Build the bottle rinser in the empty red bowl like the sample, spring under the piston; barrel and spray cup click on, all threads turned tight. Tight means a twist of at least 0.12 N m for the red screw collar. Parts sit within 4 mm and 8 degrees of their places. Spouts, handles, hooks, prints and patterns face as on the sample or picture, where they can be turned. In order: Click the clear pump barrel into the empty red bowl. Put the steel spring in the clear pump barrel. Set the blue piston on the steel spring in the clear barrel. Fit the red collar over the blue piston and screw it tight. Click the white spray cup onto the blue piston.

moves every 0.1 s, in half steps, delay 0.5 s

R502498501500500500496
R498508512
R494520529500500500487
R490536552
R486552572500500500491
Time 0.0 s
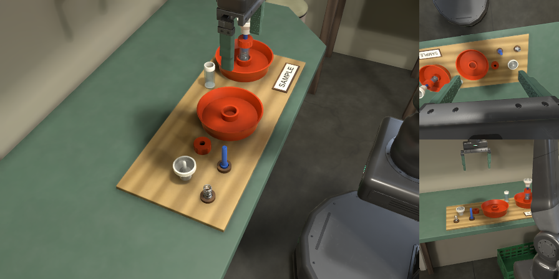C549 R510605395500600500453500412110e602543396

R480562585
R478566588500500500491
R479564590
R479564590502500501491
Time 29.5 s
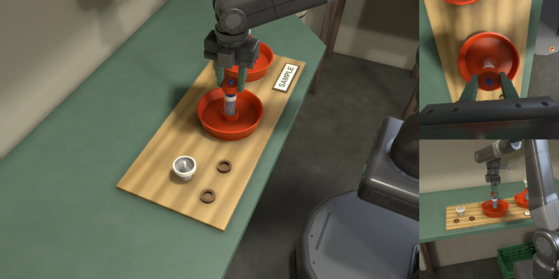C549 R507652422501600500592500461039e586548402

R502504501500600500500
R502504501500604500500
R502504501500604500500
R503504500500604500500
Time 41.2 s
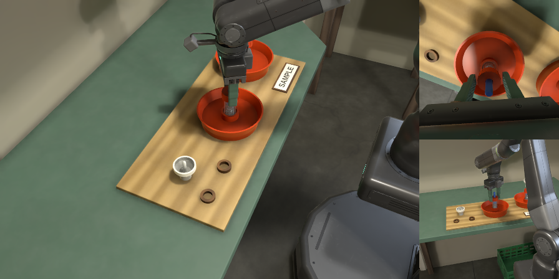C549 R507658422501600500489500599050e583550403

R503498500500392500500
R502498501500392500500
R502498501500392500500
R503498500500392500500
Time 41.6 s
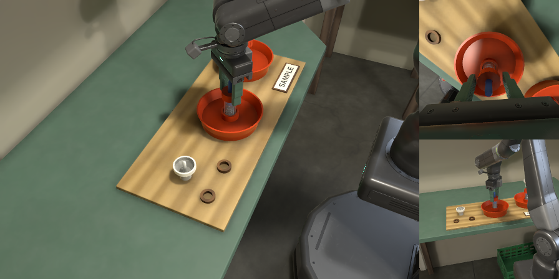C549 R507658423500600500449500586050e583550403

R503498500500392500500
R503500500500392500500
R502500501500392500500
R502498501500392500500
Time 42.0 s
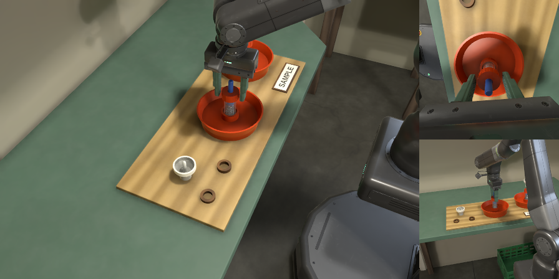C549 R507658422500600500403500524050e583550403

R503498500500392500500
R503498500500392500500
R501498498500392500500
R500498500500392500500
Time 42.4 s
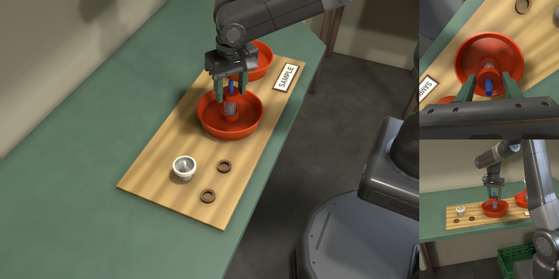C549 R507658422500600500415500447050e583550403

R502498501500392500500
R502498501500392500500
R503498500500390500500
R503500500500390500500
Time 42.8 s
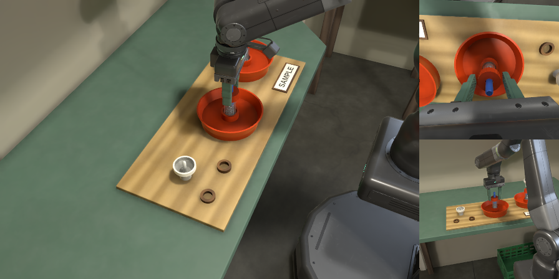C549 R507658422500600500469500405050e583550403

R503500500500392500500
R502498501500392500500
R500498500499392502500
R501498498499400502500
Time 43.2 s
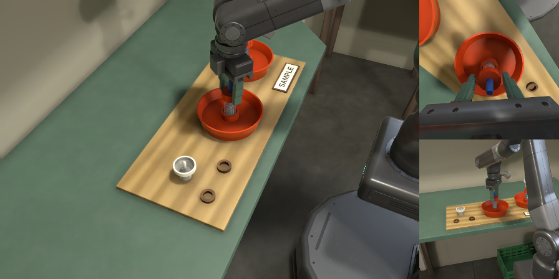C549 R507658422500600500555500416050e583550403

R503498500502436501500
R503498500502476501500
hold
R502498501500500500482
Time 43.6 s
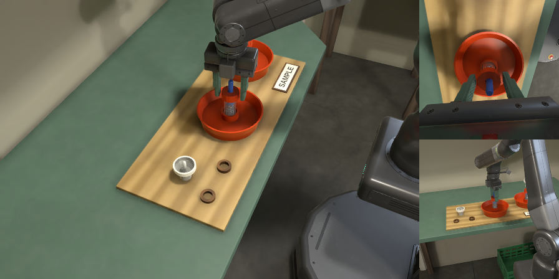C549 R507658422501600500598499481050e583550403

hold
hold
R503500500
hold
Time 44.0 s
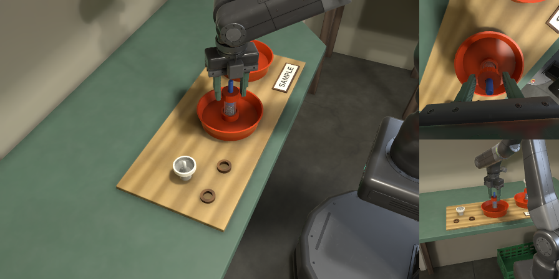C549 R507658422500600500598500520050e583550403

hold
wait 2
R502498501500508500491
R502498501500544500500
R503500500500584500500
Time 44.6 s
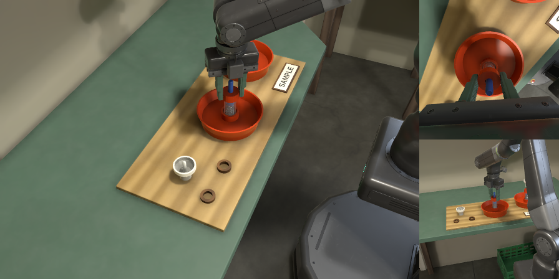C549 R507658422500600500598500520040e583550403

R503500500500604500500
R503500500500608500500
R502500501500610500500
R502500501500610500500
R502500501500608500500
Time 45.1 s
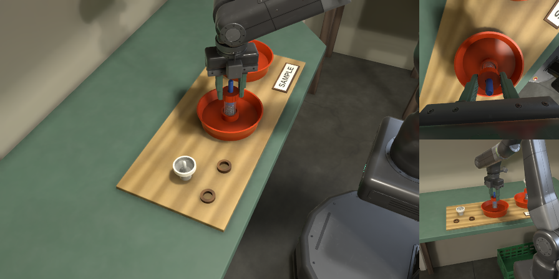C549 R507658422500600500600500507040e583550403

R503500500500608500500
R503500500500608500500
R502500501500608500500
R502502501500610500500
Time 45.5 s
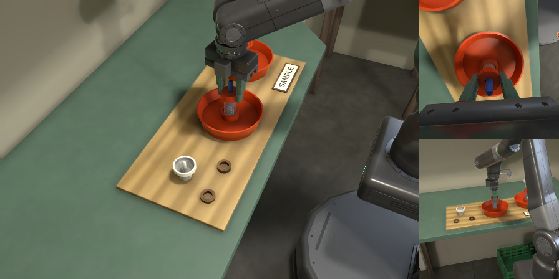C549 R507658422500600500575500434040e583550403

R502502501500610500500
R503502500500608500500
R503502500500608500500
R502502501500608500500
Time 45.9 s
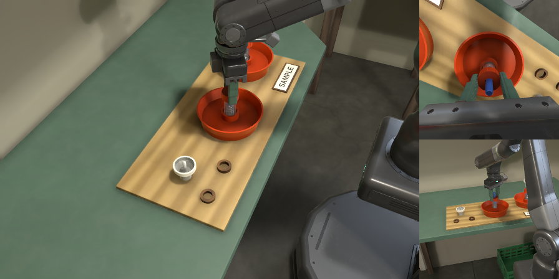C549 R507658422500600500506500400040e583550403

R502502501500608500500
R503502500500610500500
R503502500500610500500
R502502501500608500500
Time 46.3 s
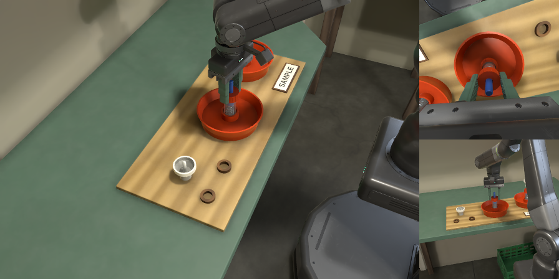C549 R507658422500600500432500427040e583550403

R502502501500600500500
R503502500500564500500
R503502500500526500500
hold
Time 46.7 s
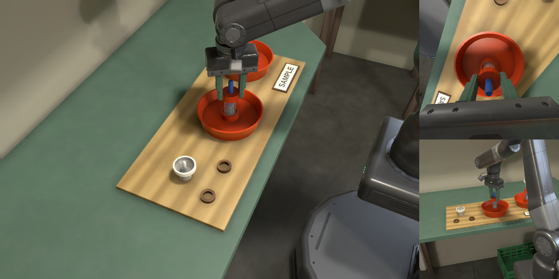C549 R507658422500600500400500498040e583550403

hold
R502502501500502500517
hold
hold
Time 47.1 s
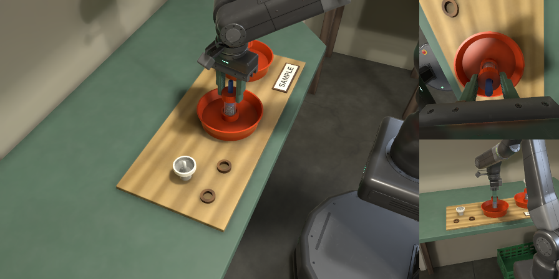C549 R507658422500600500419500559040e583550403

hold
R503496500
R503480500500494500500
R500462494500488500500
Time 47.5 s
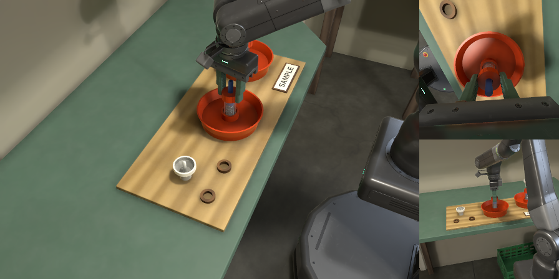C549 R507658422500600500420500561042e583550403

R487452476500480500500
R473456454500472500506
R460476432500468500500
R453500419500468500510
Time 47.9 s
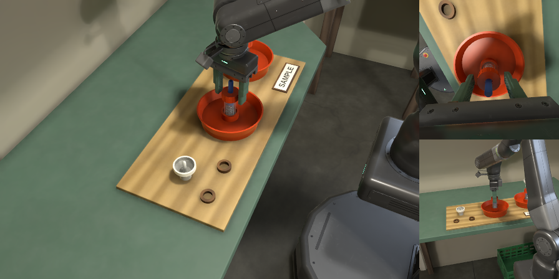C549 R507658423500600500421500561057e582550403

R447514414500468500500
R447516414500466500505
R449518415499466502500
R452520415499468502503
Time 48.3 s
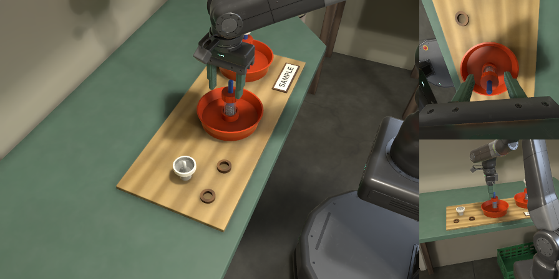C549 R503649416500600500412500547057e585549401

R455524420499468502500
R460528430500470500500
R472530453500478500500
R484530473499484502500
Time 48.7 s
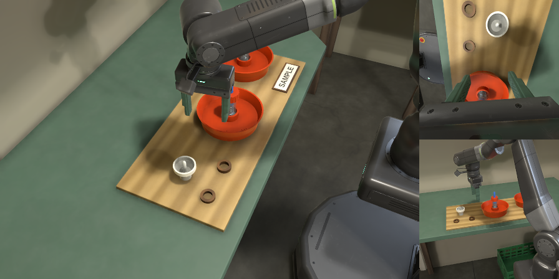C549 R491652397501600501403500524072e576553394

R495518490
hold
hold
hold
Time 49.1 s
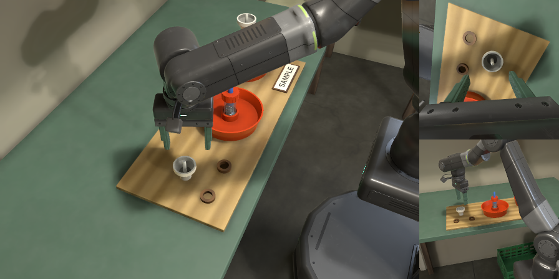C549 R482658381501600501400501502075e567560386

R503510500
R503524500
R503534500
R502536501
R502534501
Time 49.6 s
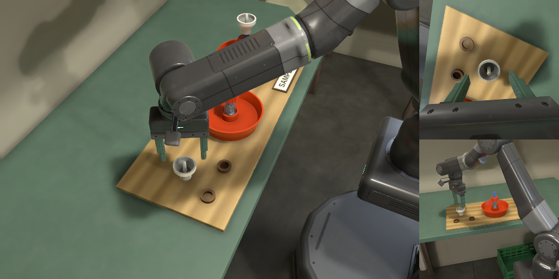C549 R480661379500600500400500497075e564562384

R503526500
R503514500
hold
hold
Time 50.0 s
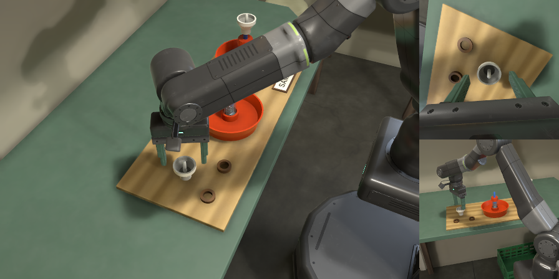C549 R480665379500600500400500497075e562563384

R503498503500500500462
hold
hold
hold
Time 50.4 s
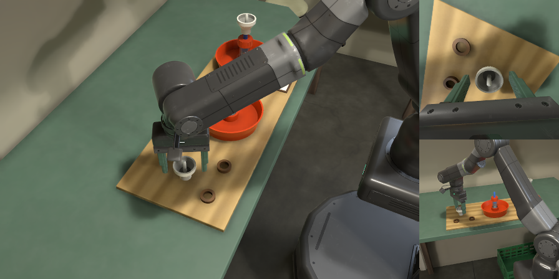C549 R480672379500600500400500497075e560565383

hold
hold
hold
hold
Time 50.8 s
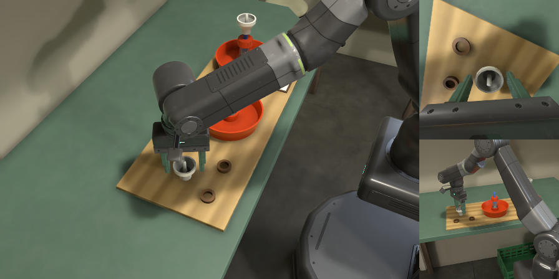C549 R480672379500600500400500497053e560565383

R503476500
R503452503
R514430520
R529422543
R541424563
R546434576
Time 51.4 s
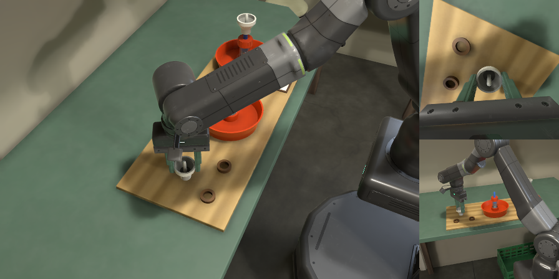C549 R480672379500600500400500497045e560565383

R551440582
R553442584
R554444582
R552446581
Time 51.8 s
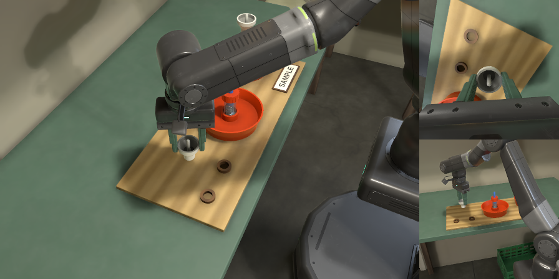C549 R484657385500600500400500497045e567560386

R552450581
R549458578
R539480562
R526500540
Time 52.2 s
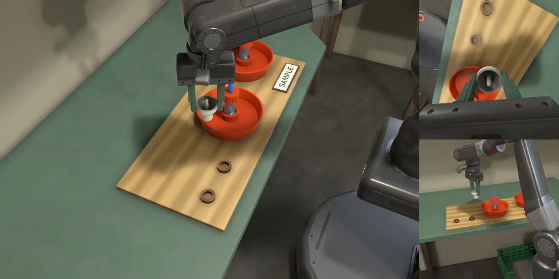C549 R494645402500600500400500497045e579552395

R513506519
hold
hold
hold
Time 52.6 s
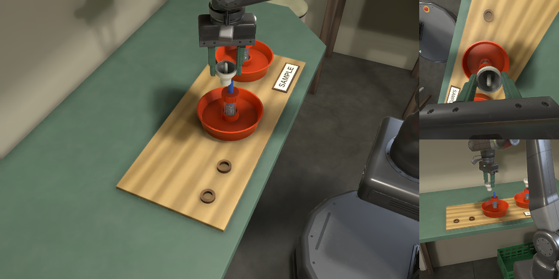C549 R505635419500600500400500497045e590547401

R502510501
R502520501
R503522500
R503520500
R503518500
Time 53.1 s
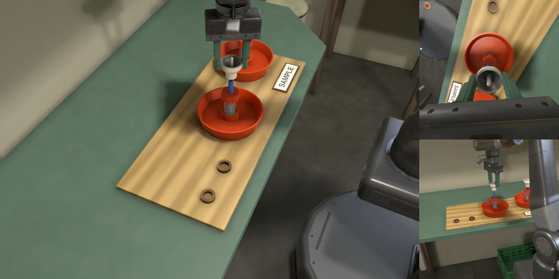C549 R507636422500600500400500497048e592546402

R502518501
R503520500
R501524498
R501528498
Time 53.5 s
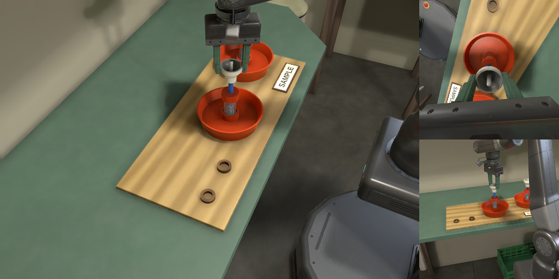C549 R507639422500600500400500497048e591546402

R502534501
R502538501
R501536498
R501536498
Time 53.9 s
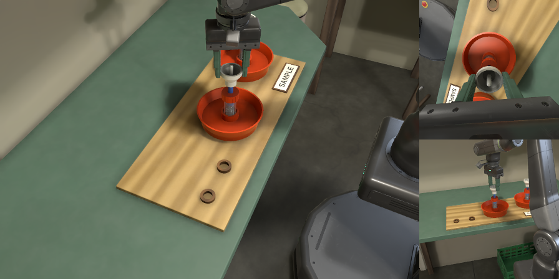C549 R507642422499600500400499497049e590547402

hold
hold
R500522500
R500506500
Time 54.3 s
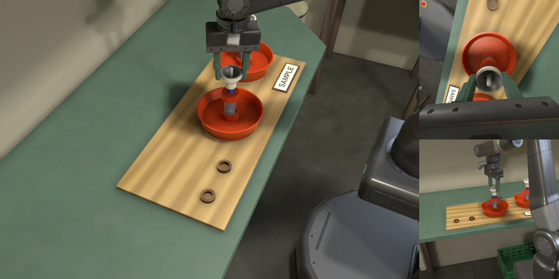C549 R507643423499600500400499497049e589547402

R500490500
R503474500
R503468500
R503474500
hold
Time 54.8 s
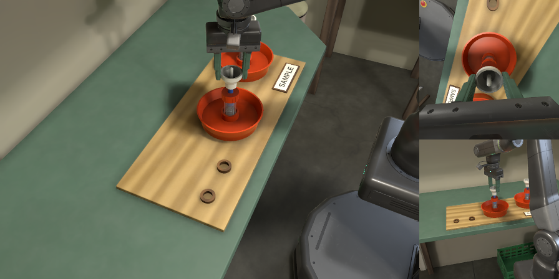C549 R507643422499600501400499497049e589547402

hold
hold
R502510501
R502524501
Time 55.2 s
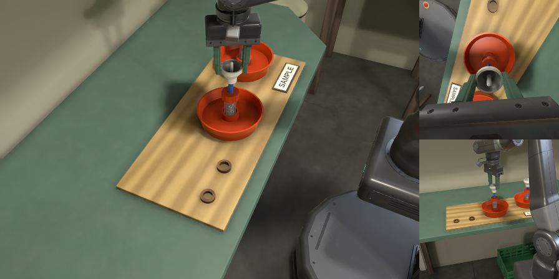C549 R507639422500600500400500497049e591547402

R503528500
R503522500
R503514500
R502508501500500500518
hold
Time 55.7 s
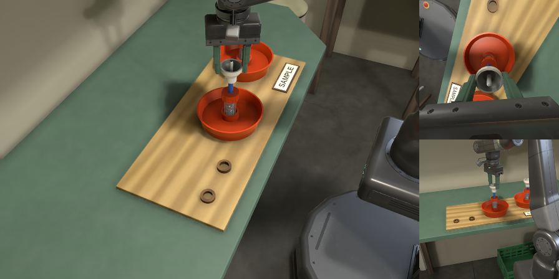C549 R507640422500600500400500497049e591546402

hold
R503508500
hold
hold
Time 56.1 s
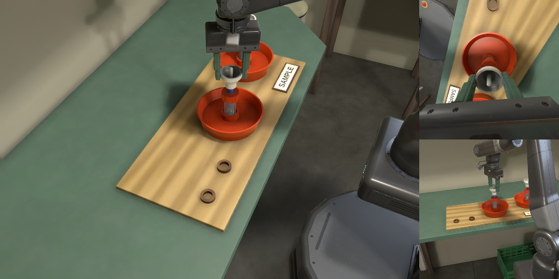C549 R507643422500600500400500497049e589547402

R500494500500500500506
R502476501
R503456500500500500512
R503432500
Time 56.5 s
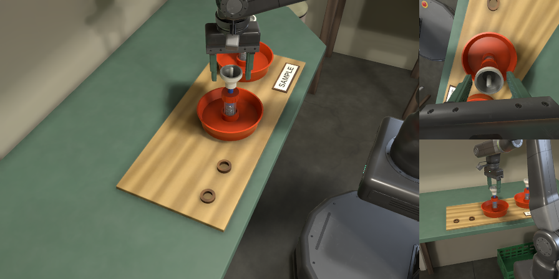C549 R507644422500600500400500497067e589547402

R503420500500500500505
R503428500
R503446500
R500472500
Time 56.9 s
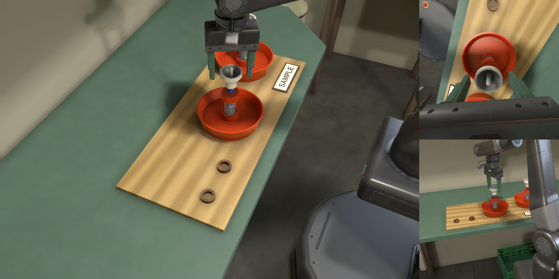C549 R507641422500600500400500497083e589547402

R502490501
hold
hold
hold
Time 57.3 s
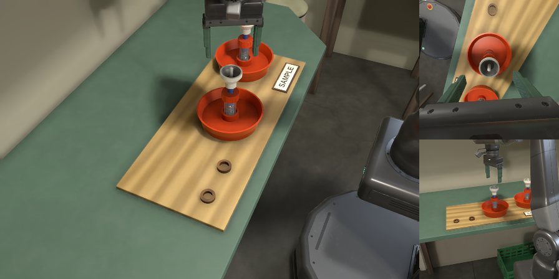C549 R507626422500600500400500497090e594545402

hold
hold
hold
hold
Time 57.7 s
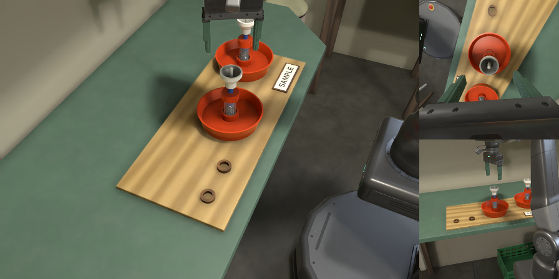C549 R507624422500600500400500497090e595545402

hold
hold
hold
hold
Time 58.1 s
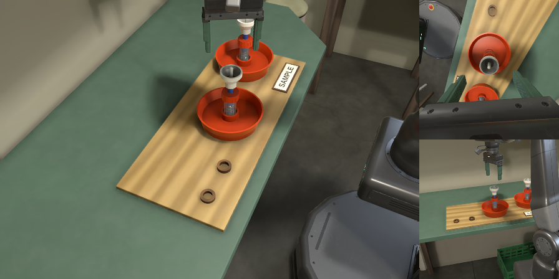C549 R507624422500600500400500497090e595545402

hold
hold
hold
hold
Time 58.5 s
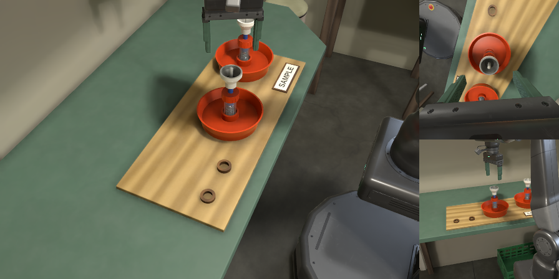C549 R507624422500600500400500497090e595545402

done
